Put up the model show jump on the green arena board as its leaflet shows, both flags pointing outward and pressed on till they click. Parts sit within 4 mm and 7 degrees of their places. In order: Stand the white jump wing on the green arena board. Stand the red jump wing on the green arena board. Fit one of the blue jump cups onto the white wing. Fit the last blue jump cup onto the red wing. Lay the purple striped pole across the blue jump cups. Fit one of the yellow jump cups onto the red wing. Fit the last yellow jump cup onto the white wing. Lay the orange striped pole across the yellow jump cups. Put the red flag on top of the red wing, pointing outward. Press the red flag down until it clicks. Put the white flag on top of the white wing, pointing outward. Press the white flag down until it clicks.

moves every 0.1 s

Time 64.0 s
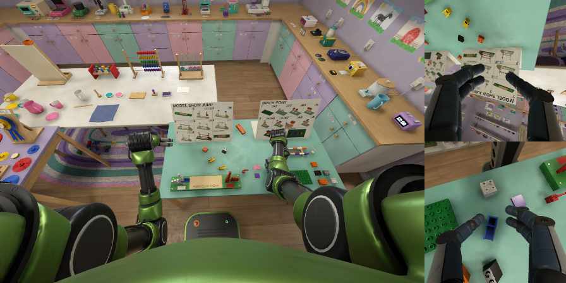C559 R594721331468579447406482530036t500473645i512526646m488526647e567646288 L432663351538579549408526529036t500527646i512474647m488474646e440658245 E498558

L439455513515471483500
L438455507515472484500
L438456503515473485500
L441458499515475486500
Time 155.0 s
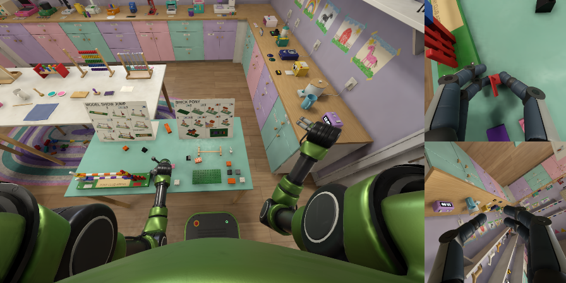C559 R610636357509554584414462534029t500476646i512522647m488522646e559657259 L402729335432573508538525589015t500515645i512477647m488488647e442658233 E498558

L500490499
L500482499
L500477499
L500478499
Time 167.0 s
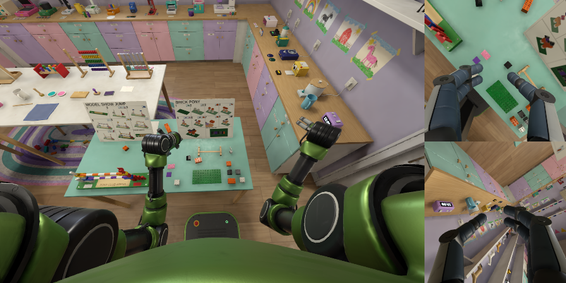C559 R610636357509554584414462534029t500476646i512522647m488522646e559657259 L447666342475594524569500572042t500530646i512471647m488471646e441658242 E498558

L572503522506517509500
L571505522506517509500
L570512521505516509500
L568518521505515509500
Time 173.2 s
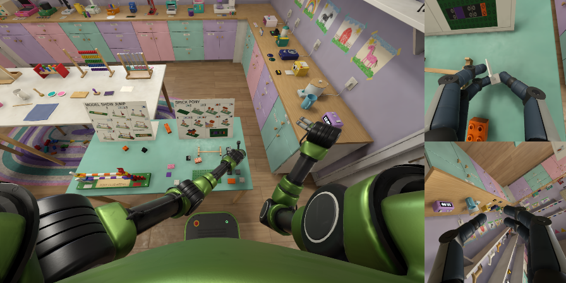C559 R610636356509554584414462533029t500476646i512522647m488522646e558657259 L532724369476573564597525507016t500515646i512477647m488488647e472646274 E498558

L499482499
L499489499
hold
hold
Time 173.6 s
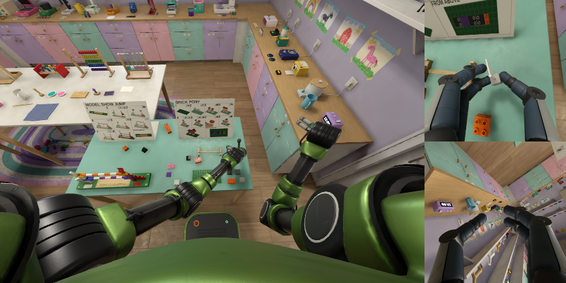C559 R610636356509554584414462533029t500476646i512522647m488522646e558657259 L532720369476573564597525507016t500515646i512477647m488488647e471647273 E498558

hold
L491497501500499500500
L481495503501497499500
L464492506501495499500
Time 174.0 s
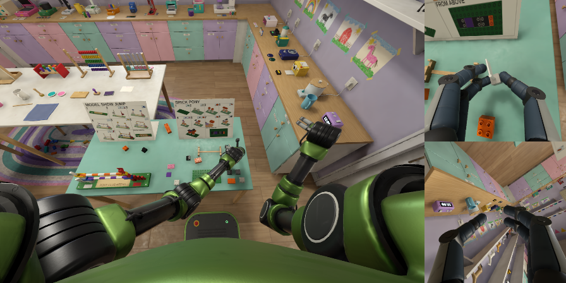C559 R610636356509554584414462533029t500476646i512522647m488522646e558657259 L528719370475573564596525509016t500515646i512477647m488488647e469648272 E498558

L449490508502493499500
L436487509502492499500
L429486510502490499500
L425485508502489499500
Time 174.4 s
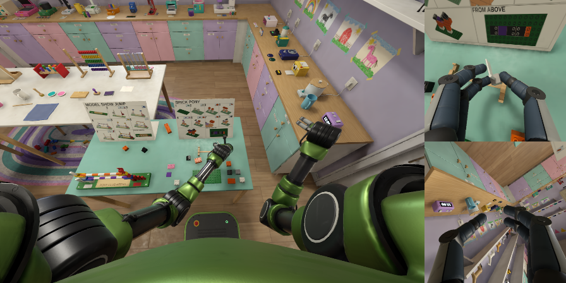C559 R610636356509554584414462533029t500476646i512522647m488522646e559657259 L506714374470572562595523519016t500515646i512477647m488488647e459653266 E498558

L424485507502489500500
L423485504501489500500
L423485502501489501500
L422485500500488501500
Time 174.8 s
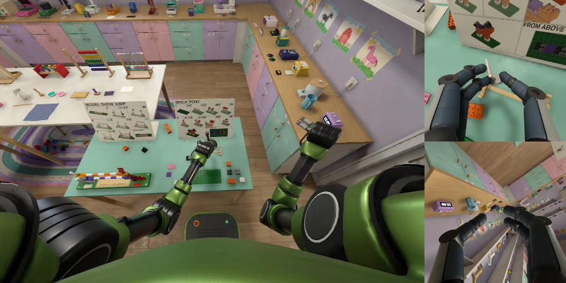C559 R610636356509554584414462533029t500476646i512522647m488522646e559657259 L479709376462572559592522532016t500515646i512477647m488488647e450656259 E498558

L423485498500488501500
L423484496500487501500
L424484494500487501500
L424485492500487501500
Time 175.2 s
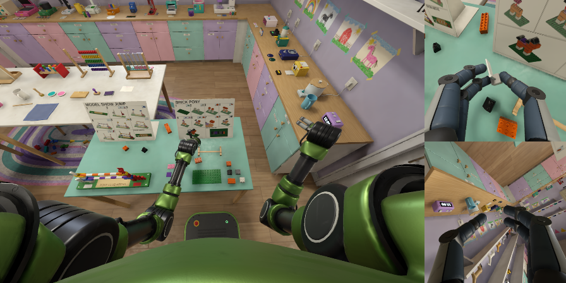C559 R610636357509554584414462533029t500476646i512522647m488522646e559657259 L452704374454572552586523545016t500515646i512477647m488488647e444657254 E498558

L424485490500487501500
L424485488500487501500
L424484486499487501500
L425485484499487501500
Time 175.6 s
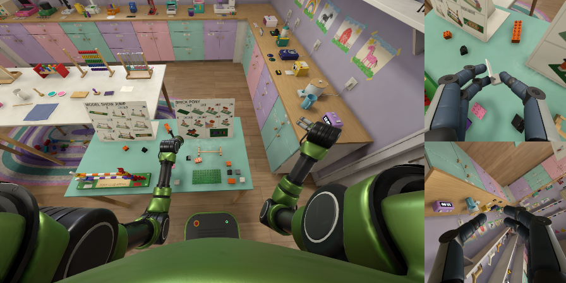C559 R610636357509554584414462533029t500476646i512522647m488522646e559657259 L425699370446572544578523558016t500515646i512477647m488488647e441658250 E498558

L426484483499487501500
L426484481500487501500
L426484478499487501500
L427485476499487501500
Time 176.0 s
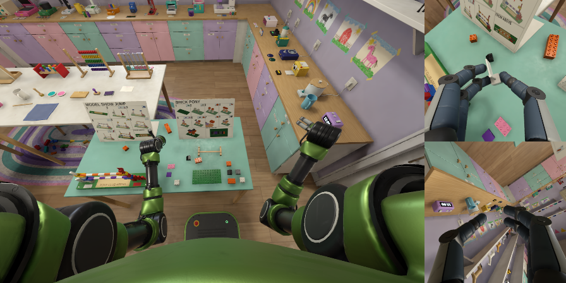C559 R610636357509554584414462533029t500476646i512522647m488522646e559657259 L399694363440572534568524569016t500515646i512477647m488488647e440658248 E498558

L428484475499487501500
L429484473499487501500
L429483471499487501500
L430483469499488501500
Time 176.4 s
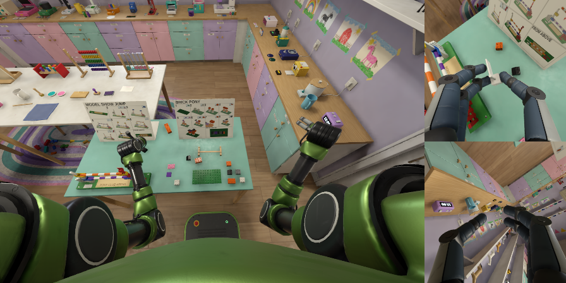C559 R610636357509554584414462533029t500476646i512522647m488522646e559657259 L373688354435572524557525578016t500515646i512477647m488488647e437657250 E498558

L431484467499488501500
L432484465499489501500
L433483464499489500500
L434483462499489500500
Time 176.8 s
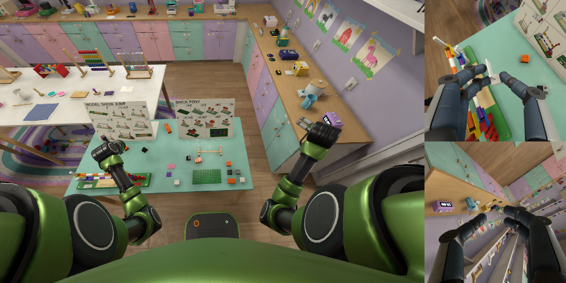C559 R610636357509554584414462533029t500476646i512522647m488522646e559657259 L349682342432572514546526585016t500515646i512477647m488488647e432657253 E498558

L435482460499489500500
L436483458499490501500
L438482457499491501500
L442484458499492500500
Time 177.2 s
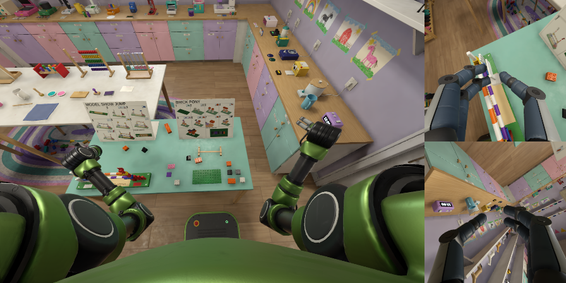C559 R610636357509554584414462533029t500476646i512522647m488522646e559657259 L327677327431572506536527589016t500515646i512477647m488488647e424655256 E498558

L447488460498493500500
L459495467499494500500
L471502476499496500500
L484507486
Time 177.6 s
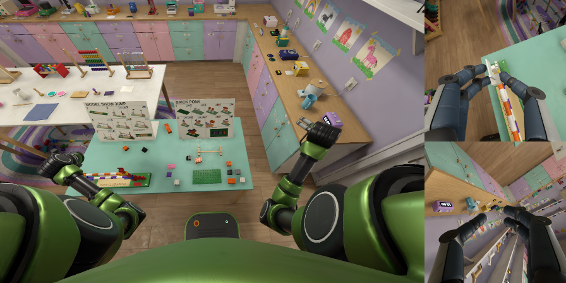C559 R610636357509554584414462533029t500476646i512522647m488522646e559657259 L313676317431573500530528591016t500515646i512477647m488488647e417653257 E498558

L493508493
L499505498500499500500
hold
hold
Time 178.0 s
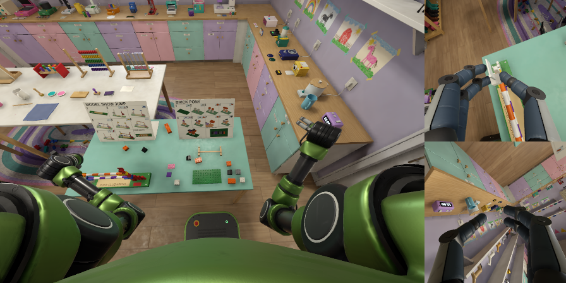C559 R610636357509554584414462534029t500476646i512522647m488522646e559657259 L312678316431573499529528591016t500515646i512477647m488488647e416653256 E498558

L501500499
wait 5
L501499499
L502499499
hold
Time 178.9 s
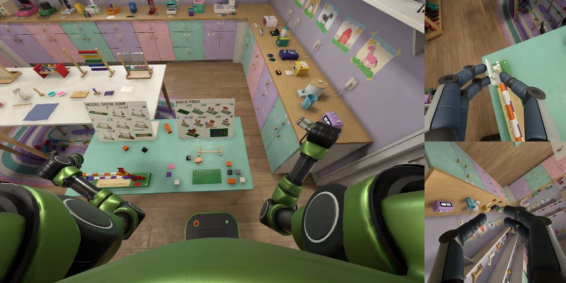C559 R610636357509554584414462534029t500476646i512522647m488522646e559657259 L312678316431573499529528591016t500515646i512477647m488488647e416653256 E498558

hold
hold
L497500499
L494500499
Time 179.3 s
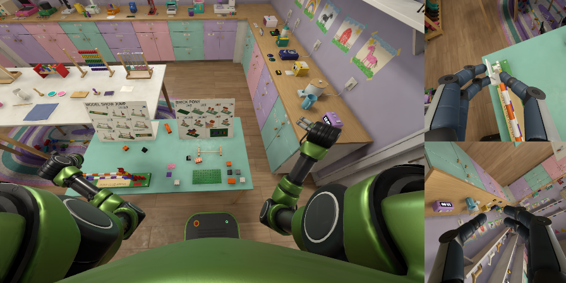C559 R610636357509554584414462534029t500476646i512522647m488522646e559657259 L312678316431573499529528591016t500515646i512477647m488488647e416653256 E498558

L488501499
L485503498
L483504498
L484503498
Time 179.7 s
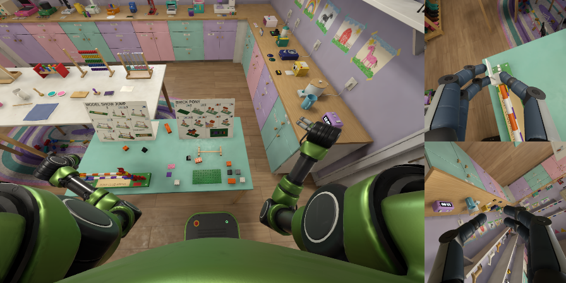C559 R610636357509554584414462533029t500476646i512522647m488522646e559657259 L306679316431573499529528591016t500515646i512477647m488488647e413652258 E498558

L489503499
L494503499
L499504499
L501506499
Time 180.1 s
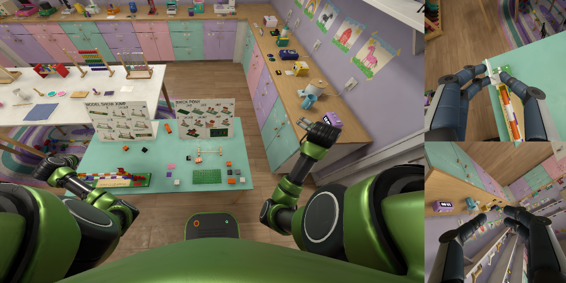C559 R610636357509554584414462534029t500476646i512522647m488522646e559657259 L304681316431573499529528591016t500515646i512477647m488488647e411651258 E498558

L502507499500499500500
L502507499500497500500
L502505499500496500500
L502504499500496501500
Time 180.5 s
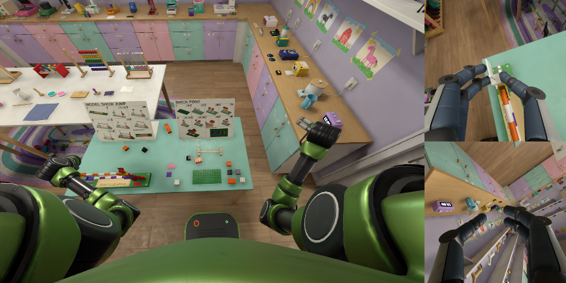C559 R610636357509554584414462534029t500476646i512522647m488522646e559657259 L304683316432573497526529592016t500515646i512477647m488488647e412652258 E498558

hold
hold
L501499499
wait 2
Lt500499500m500501500
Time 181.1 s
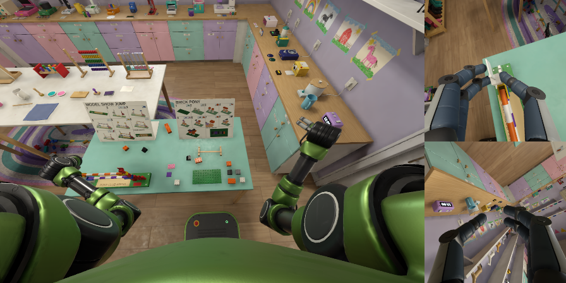C559 R610636357509554584414462534029t500476646i512522647m488522646e559657259 L305684316431572496525529593016t500515646i512477647m488488647e412652258 E498558

Lt500501500m500501500
Lt500501500i500498500m500499500
Lt500503500i500497500m500498500
Lt500503500i500495500m500496500
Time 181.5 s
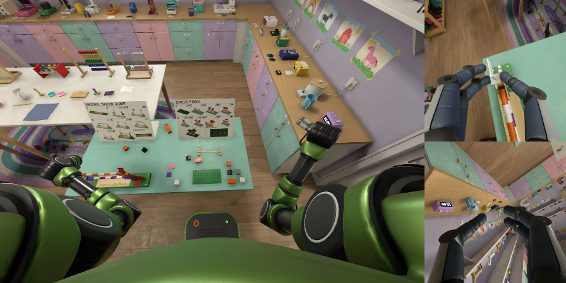C559 R610636357509554584414462534029t500476646i512522647m488522646e559657259 L305684316431572496525529593019t500517646i512475647m488486648e412652258 E498558

Lt500509500i500492500m500489499
Lt500512500i500490500m500485499
Li500495500m500488499
Li500500499m500494500
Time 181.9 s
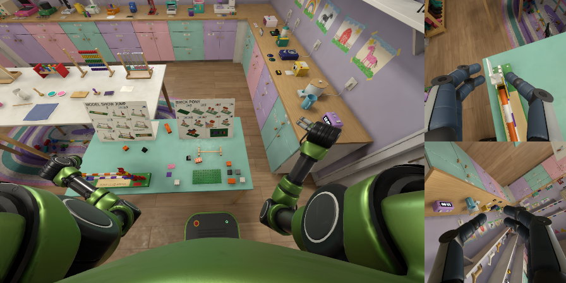C559 R610636357509554584414462534029t500476646i512522647m488522646e559657259 L305684316431572496525529593042t500529646i512467647m488473647e412652258 E498558

Li500504500m500498500
L500500499500499498500i500504500
L500502499501499495500
L499505499502497490500
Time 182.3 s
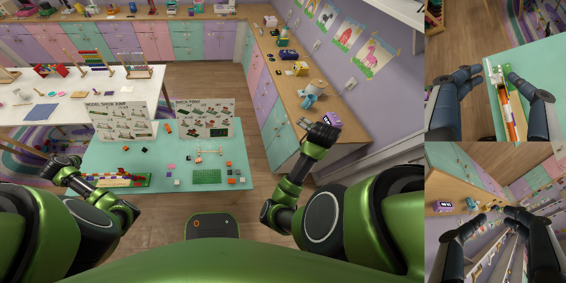C559 R610636357509554584414462534029t500476646i512522647m488522646e559657259 L305684316433574496525528593042t500530646i512470647m488471647e411651259 E498558

L499509499503496484500
L498512499504495480500
L497513499504494477500
L497514498504494475500
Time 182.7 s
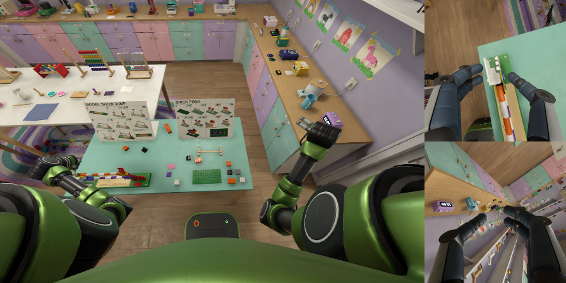C559 R610636357509554584414462533029t500476646i512522647m488522646e559657259 L304689316450587495524519595042t500530646i512471647m488471647e403648261 E498558

L498514498505494474500
L498514498505494475500
L498514498505494476500
L498512498504494479500
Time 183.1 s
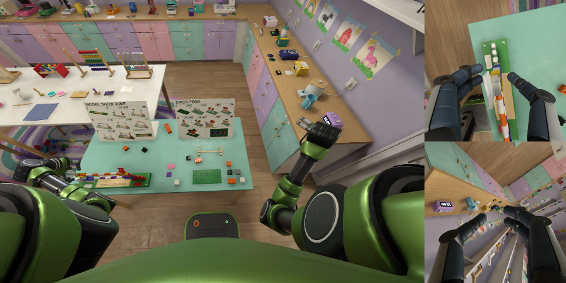C559 R610636357509554584414462533029t500476646i512522647m488522646e559657259 L304695315479598498521507598042t500530646i512471647m488471647e391640264 E498558

L499509498503496484500
L499505499502497490500
hold
hold
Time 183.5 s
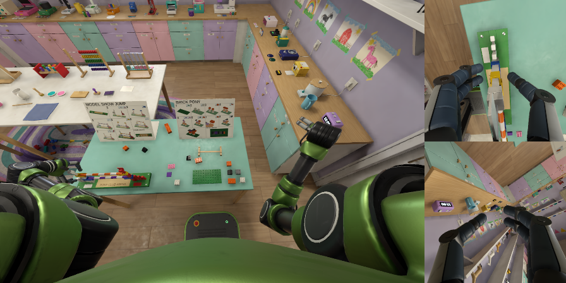C559 R610636357509554584414462533029t500476646i512522647m488522646e560657259 L304697315495600500517501598042t500530646i512471647m488471647e383634265 E498558

L502499499
hold
hold
hold
L501502499
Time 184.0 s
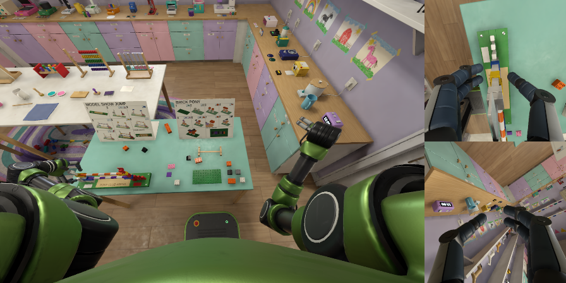C559 R610636357509554584414462534029t500476646i512522647m488522646e559657259 L304697315495600500517501598042t500530646i512471647m488471647e383634265 E498558

L501505499
L501508499
L501510499
L501511499
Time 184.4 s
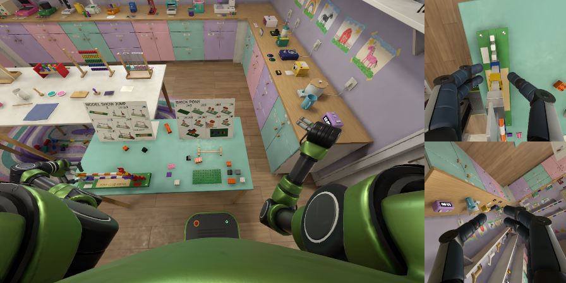C559 R610636357509554584414462533029t500476646i512522647m488522646e559657259 L304700315495600500517501598042t500530646i512471647m488471647e383633265 E498558

L501512499
L502515499
L502517498
L502518498
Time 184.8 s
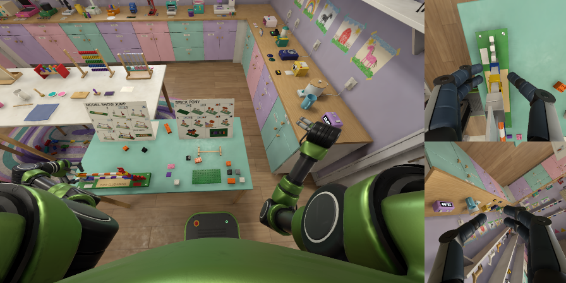C558 R610636357509554584414462533029t500476646i512522647m488522646e558657260 L302701316494600501517500598042t500530646i512471647m488471647e380633266 E498558

hold
L502515498
L503511497
L503503497
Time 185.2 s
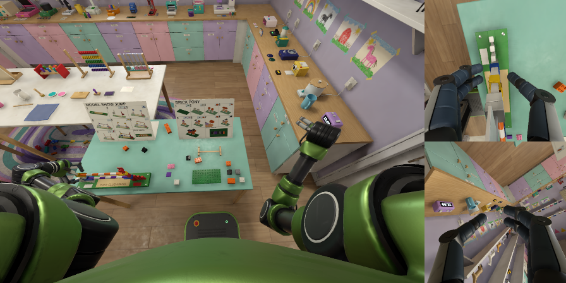C558 R610636357509554584414462533029t500476646i512522647m488522646e558657260 L302701316494600501517500598042t500530646i512471647m488471647e380632266 E498558

L502496498
L501491498
L501488499
hold
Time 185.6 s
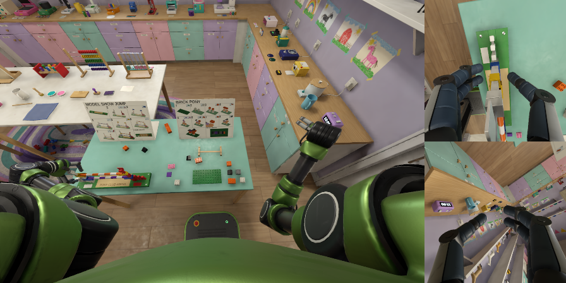C559 R611636357509554584414462534029t500476646i512522647m488522646e560657259 L304699315495600500517501598042t500530646i512471647m488471647e384634265 E498558

L502493498
hold
hold
hold
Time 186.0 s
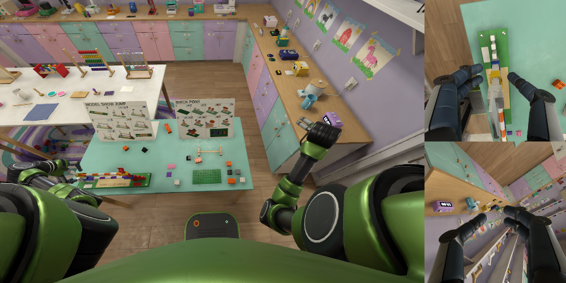C559 R610636357509554584414462533029t500476646i512522647m488522646e559657259 L304697315495600500517501598042t500530646i512471647m488471647e383634265 E498558

Lt500503500i500496500m500496500
Lt500509500i500491500m500491500
hold
hold
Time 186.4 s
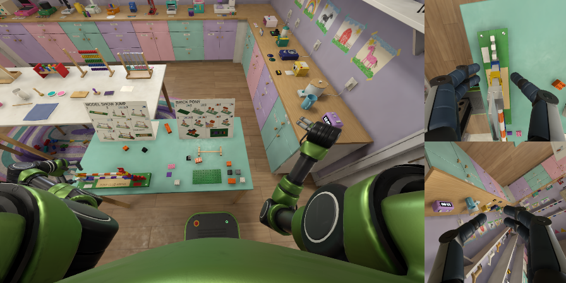C559 R610636357509554584414462534029t500476646i512522647m488522646e560657259 L304697315495600500517501598056t500537646i512464647m488465647e383634265 E498558

hold
hold
L501498499
L501491499
L501482499
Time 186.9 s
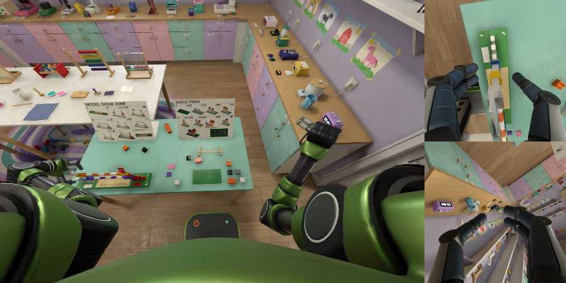C559 R610636357509554584414462534029t500476646i512522647m488522646e560657259 L304697315495600500517501598060t500539646i512462647m488463647e383634265 E498558

L501466500
L501453499
L497446496500499500500
L491447491500497500500
